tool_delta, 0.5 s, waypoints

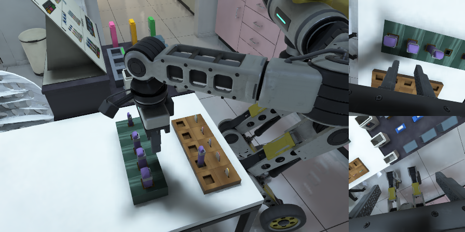R 35 210 843, 0 100 0, -2 0 100, 110. L -51 420 385, -1 100 0, -32 0 95, 31. Base. Camera 541, -1 67 75, 100 1 0

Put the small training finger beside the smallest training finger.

R500500500 L387479519500500500497
